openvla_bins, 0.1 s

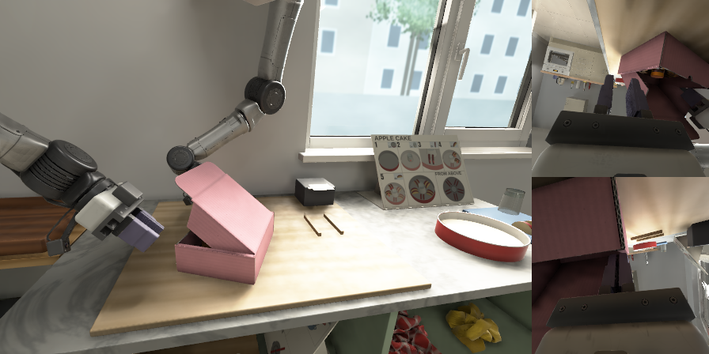R -108 69 698, 76 65 2, 21 -28 94, 3. L -209 105 438, 69 67 26, -14 -23 96, 23. Base. Camera 378, 3 -96 -29

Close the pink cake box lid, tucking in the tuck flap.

128 128 128 128 128 128 9 128 127 127 128 112 125 62 128 128 128
